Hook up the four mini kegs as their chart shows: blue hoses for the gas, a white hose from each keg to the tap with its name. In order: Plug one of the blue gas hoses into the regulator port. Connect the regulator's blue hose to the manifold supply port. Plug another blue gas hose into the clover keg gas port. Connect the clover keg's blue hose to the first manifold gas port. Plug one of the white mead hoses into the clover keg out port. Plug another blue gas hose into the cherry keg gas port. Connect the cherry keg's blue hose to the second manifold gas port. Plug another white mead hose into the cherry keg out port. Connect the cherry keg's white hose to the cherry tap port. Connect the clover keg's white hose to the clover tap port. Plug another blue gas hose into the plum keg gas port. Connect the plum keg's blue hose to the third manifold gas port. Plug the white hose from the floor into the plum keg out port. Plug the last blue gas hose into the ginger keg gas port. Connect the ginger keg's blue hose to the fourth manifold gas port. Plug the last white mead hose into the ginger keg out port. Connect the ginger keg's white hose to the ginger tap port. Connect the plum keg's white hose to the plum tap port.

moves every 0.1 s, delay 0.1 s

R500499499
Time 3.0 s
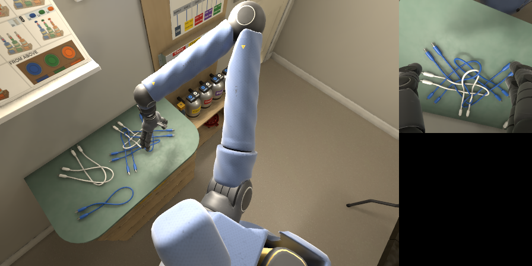C561 R447738380500600499449499414152t500408677i515590678m485590678e537594405

R500498499
hold
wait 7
B499501494
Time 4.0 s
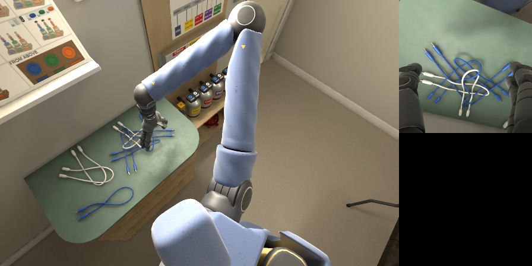C561 R447738380500600499449499414152t500408677i515590678m485590678e537594405

B497504480
B494507463
B491510448
B490512439
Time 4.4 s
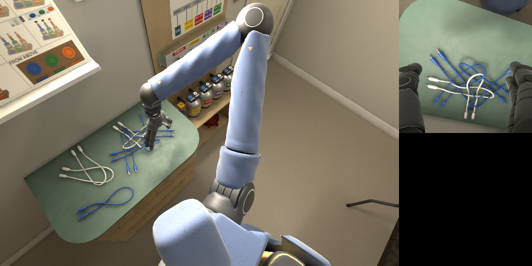C561 R459738382500600499443499418152t500408677i515590678m485590678e555594398

B490513437
B490512442
B492509454
B495505472
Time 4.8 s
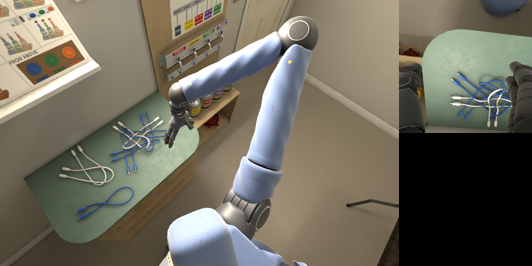C561 R486738383499600499430499429152t500408677i515590678m485590678e582594384

hold
hold
hold
hold
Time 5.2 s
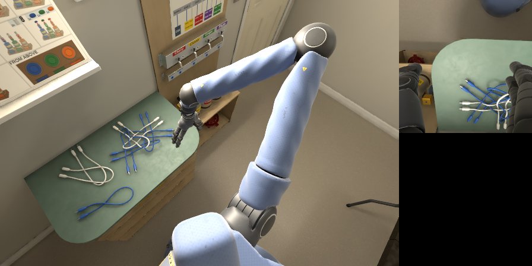C561 R491739383499600499427499431152t500408677i515590678m485590678e585594382

hold
hold
R500499499
R500499500
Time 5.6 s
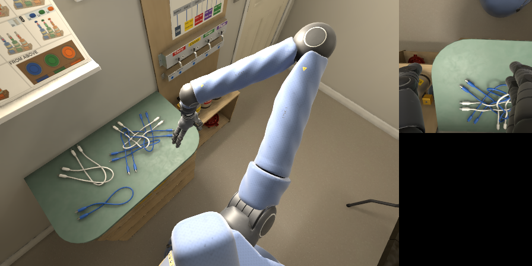C561 R491738383499600499427499431152t500408677i515590678m485590678e585594382

R501498500
R502497501500501501500
R503497501
R503497502501501501500
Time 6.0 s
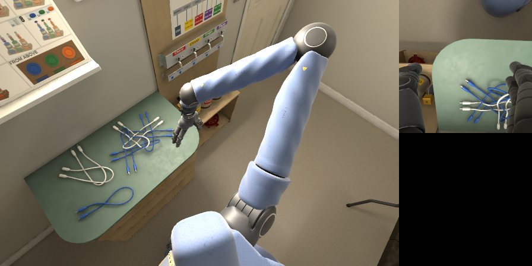C561 R492738384498600499427498432152t500408677i515590678m485590678e587595382

R503497502
R504497502501502501500
R505496503
R505495504501502501500e511502497
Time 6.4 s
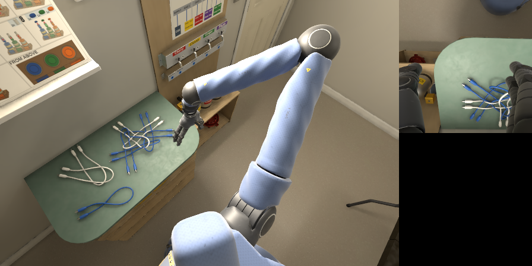C561 R493737385497600500426498433152t500408677i515590678m485590678e591596381

R505495505501502501500e511501496
R506496504500502501500e513504497
R507496505500502501500e516506497
R507495505501502502500e517506497
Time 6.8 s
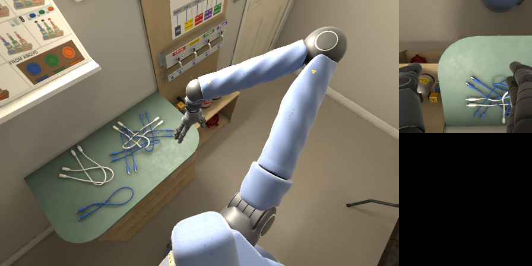C561 R496736388496600500424497435152t500408677i515590678m485590678e595596379

R508495505501502502500e517506496
R508495505501503502500
R508496506501503502500
R509496506501503502500
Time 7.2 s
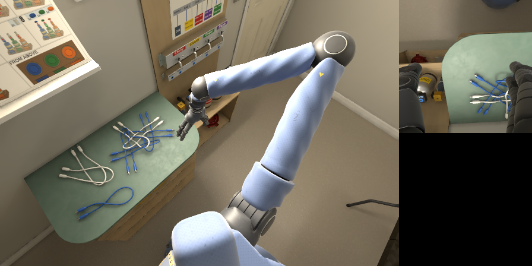C561 R499735391492600501422495438152t500408677i515590678m485590678e603599377

R509496506501503502500e519508495
R509496506501503502500e519508494
R509496505500503502500e520510495
R510496505500503503500e522513494
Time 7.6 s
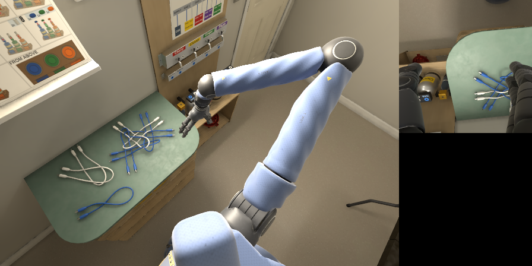C561 R502733394489599503419493441152t500408677i515590678m485590678e610602375

R510497506501503503500
R510497506501503503500
R509497505500503503500
R508498505500503503500
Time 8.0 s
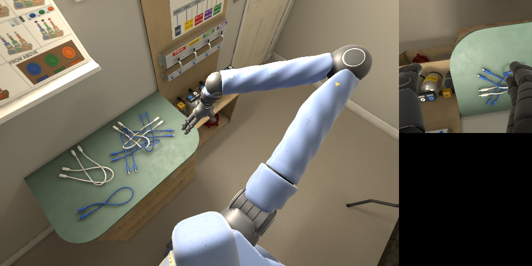C561 R506733397484599503417489445152t500408677i515590678m485590678e620607373

R508499504500503503500
R508500504500503503500e520516495
R507500504500502504500
R506500503500502504500
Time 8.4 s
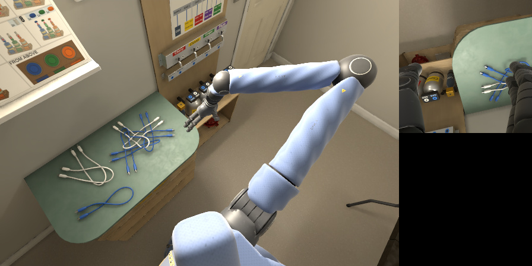C561 R509733400480598503416485448152t500408677i515590678m485590678e626612371

R506501502500502504500
R505502502500503503500
R504503502499502504500
R502503502499502504500e519527497
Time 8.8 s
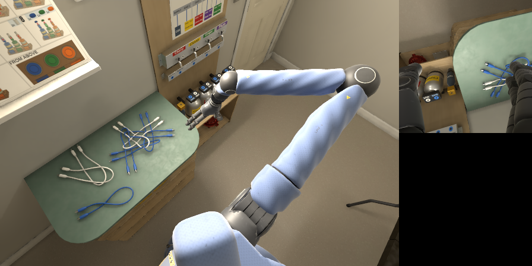C561 R512734402474597503415479451152t500408677i515590678m485590678e635622369

R502504501499502504500
R500504500499501504500e516529499
R499504500499501504500e515532500
R497505499499501504500e515532500
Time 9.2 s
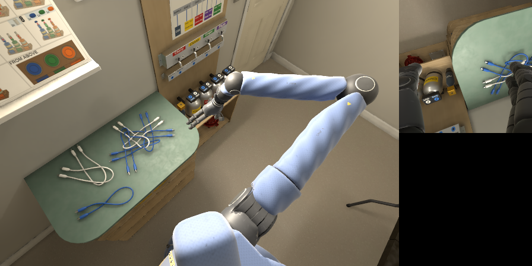C561 R512736403468595502416472453152t500408677i515590678m485590678e642633368

R495506499499501505500e512528499
R494506499499500505500e510529500
R492506498499500504500e508532503
R490506498499499504500e506531504
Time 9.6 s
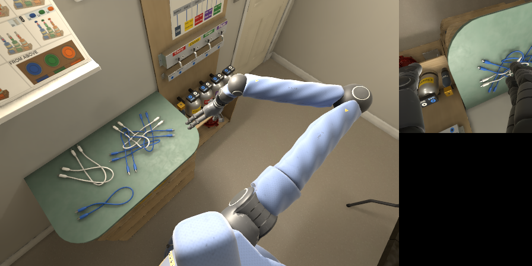C561 R511738403462593500418466455152t500408677i515590678m485590678e645642369

R489506498499499504500e506527503
R487505497499499505500e503528503
R485505496499499505500e502528504
R484505495499498504500e499526506
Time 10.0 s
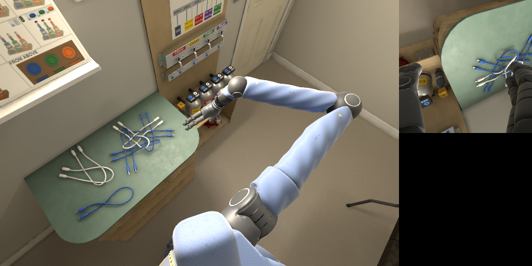C561 R506741402456590498420460454152t500408677i515590678m485590678e647656371

R482505495499498504500e497525507
R481505494499498504500e496524507
R479504494499497505500e495522507
R478503493499496504500
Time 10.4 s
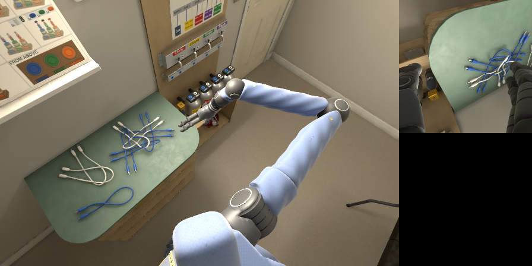C561 R498744400450587494425454453152t500408677i515590678m485590678e644671375

R476502493500496504500
R475502493500496504500
R474501492500496504500e489517511
R474500491500496504500e487513512
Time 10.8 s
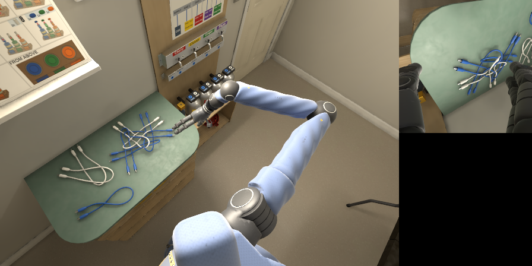C561 R489746398446584491430450449152t500408677i515590678m485590678e640680379

R472499491500495504500e485515512
R472499490500495503500e482517514
R472498490500495503500e481514514
R471497489501494503500e482512513
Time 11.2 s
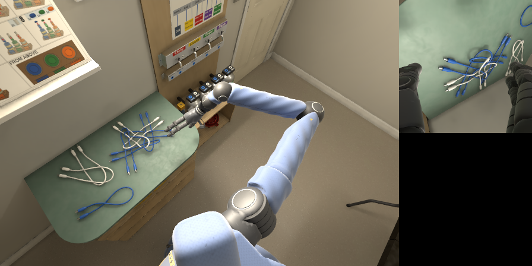C561 R477746394443581486437446444152t500408677i515590678m485590678e630689386

R471496488501494503500e481511513
R471495487501494503500e478510514
R471494487501494502500e478509514
R472494488502494502500e477505514
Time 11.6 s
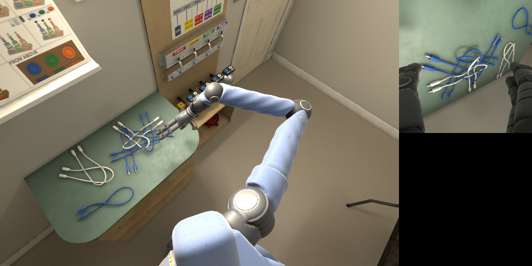C561 R465745389441579482444444438152t500408677i515590678m485590678e620694393

R472493488502494502500e476504514
R472493487502494502500e475502514
R473492486503494501500e475500514
R473491486503493501500e476500513
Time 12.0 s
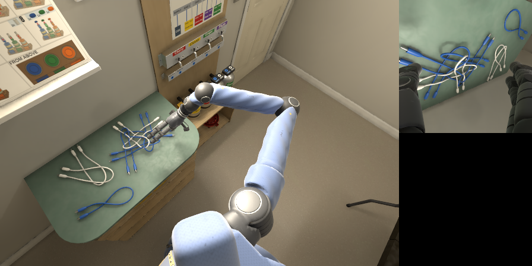C561 R453742384441578479451445432152t500408677i515590678m485590678e608695399

R474491486503493501500e474498513
R474491487503494501500e476496512
R476491486504494501500e477494511
R476490485504493501500e475493511
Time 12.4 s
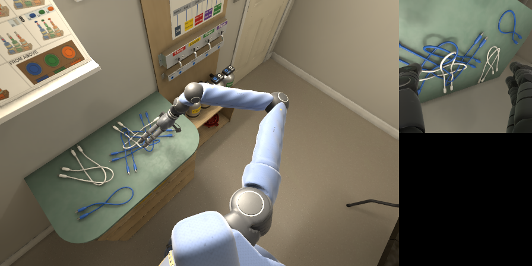C561 R443739378442578477459448426152t500408677i515590678m485590678e596693404

R477490486504493500500e474491511
R478490487504494500500e475490510
R479490487504494500500e477488509
R481490487505494500500e478489508
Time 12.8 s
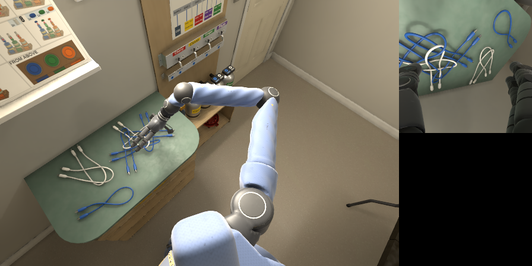C561 R434736373444579476466452419152t500408677i515590678m485590678e585689409

R481490487505494500500e475488508
R482491487505495499500e477487507
R483491488505495499500e479484506
R484491489505495499500e480485505
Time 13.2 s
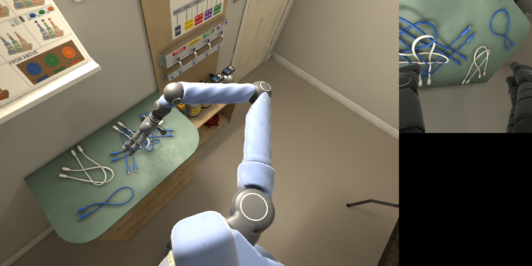C561 R427733368446581477472457414152t500408677i515590678m485590678e576684411

R485491490505495499500e479484505
R486491489505495499500e480483505
R487490490505495499500e482483504
R488492490505496499500e483485503
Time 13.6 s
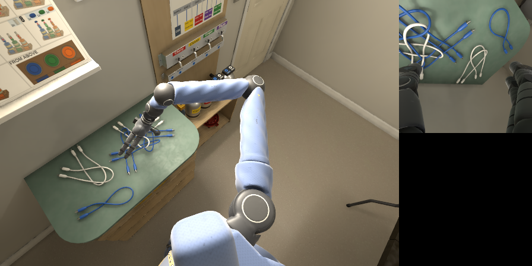C561 R420730364449583479479464409152t500408677i515590678m485590678e564675414

R488492491505496499500e483483502
R489492492505496499500e483484501
R490492493505496499500e484483500
R491493493505496498500e485484501
